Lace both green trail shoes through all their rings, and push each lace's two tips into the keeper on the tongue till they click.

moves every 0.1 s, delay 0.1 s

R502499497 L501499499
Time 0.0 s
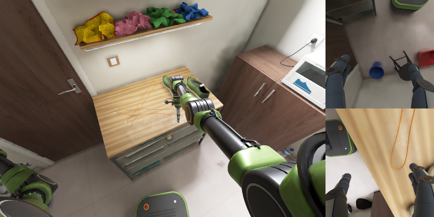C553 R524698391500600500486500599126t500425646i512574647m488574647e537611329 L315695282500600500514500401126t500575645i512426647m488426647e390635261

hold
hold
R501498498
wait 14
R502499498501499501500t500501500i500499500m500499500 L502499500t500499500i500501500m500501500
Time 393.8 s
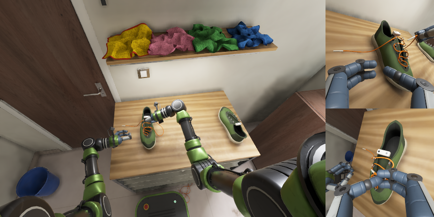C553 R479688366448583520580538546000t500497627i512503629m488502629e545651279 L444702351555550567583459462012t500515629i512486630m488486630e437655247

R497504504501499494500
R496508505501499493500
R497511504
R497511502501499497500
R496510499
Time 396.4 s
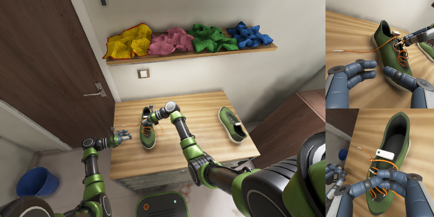C553 R474696368454587521582532548000t500497627i512503629m488502629e541650283 L444702351555550567583459462012t500515629i512486630m488486630e437655247

hold
hold
hold
R500501499500500499500
R499501499500501497500
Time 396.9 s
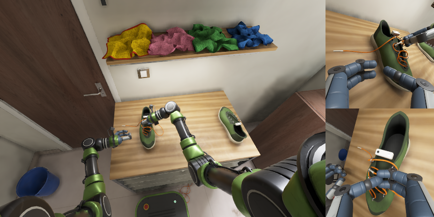C553 R474696367454587521582532548000t500497627i512503629m488502629e541650283 L444702351555550567583459462012t500515629i512486630m488486630e437655247

R498501499500501495500
R498501499500501493500
R498501499501501492500
R498501499501501492500
R498501499501501492500t500507496i500493497m500495497
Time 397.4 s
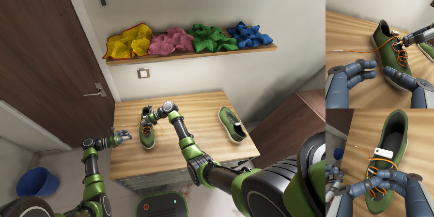C553 R473697367461590521584526547000t500497627i512503629m488502629e540650283 L444702351555550567583459462012t500515629i512486630m488486630e436655247

R499500499501501492500t500506497i500494498m500496498
R499500499501501491500t500507496i500493497m500495497
R499500499501501491500i500494497m500495497
R499500498500501491500t500504498i500496498m500497499
R499500498500502491500t500503499i500497499m500498499
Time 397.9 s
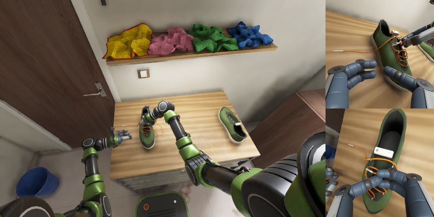C553 R473697367472593523588515546000t500497627i512503630m488502629e538649283 L444702351555550567583459462012t500515629i512486630m488486630e437655247

R499500498501502491500
R498500498501501491500t500504498i500496498m500497498
R498500499501501491500m500496498
R498501499501501491500
R498501499501501491500
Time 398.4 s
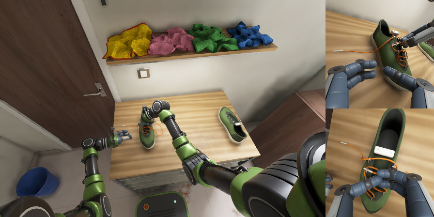C553 R472698367485596524590503544000t500497628i512503630m488503630e536648284 L444702351555550567583459462012t500515629i512486630m488486630e437655247

R498501498501501491500
R498501498500501491500
R498501498500501491500
R497500498501501491500
R497500498501501491500
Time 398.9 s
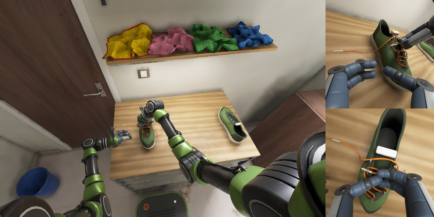C553 R472699367498597524590491543000t500497628i512503630m488503630e532647286 L444702351555550567583459462012t500515629i512486630m488486630e437655247

hold
hold
hold
hold
hold
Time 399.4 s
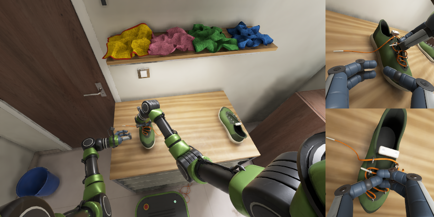C553 R471699367505597525589484542000t500497628i512503630m488503630e530646286 L444702351555550567583459462012t500515629i512486630m488486630e437655247

hold
hold
hold
hold
hold
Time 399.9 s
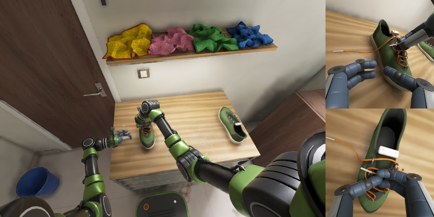C553 R471699367505597525589484542000t500497628i512503630m488503630e530646287 L444702351555550567583459462012t500515629i512486630m488486630e437655247

hold
hold
hold
hold
hold
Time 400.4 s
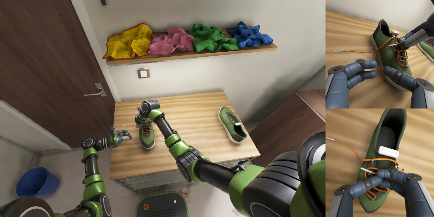C553 R471699367505597525589484542000t500497628i512503630m488503630e530646286 L444702351555550567583459462012t500515629i512486630m488486630e437655247

hold
hold
hold
hold
hold
